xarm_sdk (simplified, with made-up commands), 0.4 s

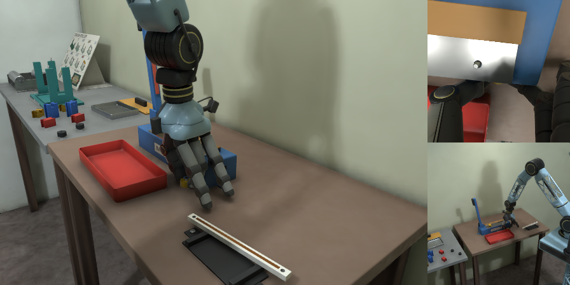R 668 41 24, 9 0 -100, -24 -97 -2, 23, tips 0 -24 175, 30 105 172, 0 22 177, -30 108 169. Camera 171 -388 355, 76 54 -36, 58 -81 1
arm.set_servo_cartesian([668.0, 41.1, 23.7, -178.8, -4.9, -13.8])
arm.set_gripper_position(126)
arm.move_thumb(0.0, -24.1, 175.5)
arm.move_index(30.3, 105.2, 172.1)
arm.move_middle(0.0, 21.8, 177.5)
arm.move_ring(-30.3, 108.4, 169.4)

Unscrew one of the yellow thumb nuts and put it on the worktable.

arm.set_servo_cartesian([665.0, 40.4, 27.7, -178.8, -4.9, -13.8])
arm.set_gripper_position(44)
arm.move_thumb(0.0, -18.5, 173.9)
arm.move_index(30.3, 109.1, 169.8)
arm.move_middle(0.0, 13.8, 174.9)
arm.move_ring(-30.3, 99.8, 174.2)
